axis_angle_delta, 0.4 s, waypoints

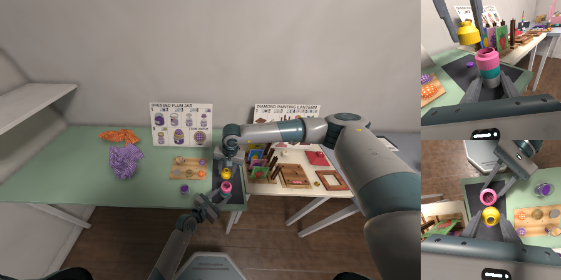R 518 -74 131, 0 0 -100, 28 96 0, 51. L 466 -74 19, 67 -67 -31, -71 -71 0, 50. Base. Camera 135 0 748, 70 1 -71, 1 -100 0

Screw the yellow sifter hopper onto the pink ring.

right position: -3.2 0.0 -0.1; rotation: 0.00 0.00 1.00 52.1; gripper: 4.8
left position: 0.0 0.0 0.0; rotation: 0.13 -0.21 -0.97 0.4; gripper: 4.1
base: 0.0 0.1 0.0
